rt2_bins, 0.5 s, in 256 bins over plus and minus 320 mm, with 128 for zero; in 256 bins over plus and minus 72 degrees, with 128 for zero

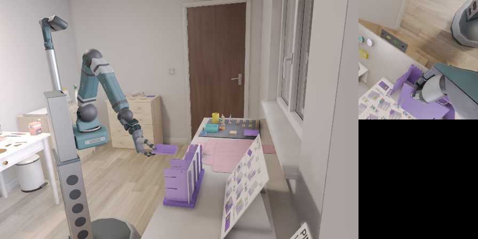R 228 -524 221, 45 -88 -14, -22 5 -97, 0, tips 16 40 124, 22 54 125, 5 53 125. Base. Camera -217 -1505 669, 50 82 -28, 85 -53 -5

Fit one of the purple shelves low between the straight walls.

0 128 128 128 128 128 128 255 128 128 128 128 128 128 128 128 128 123 128 127
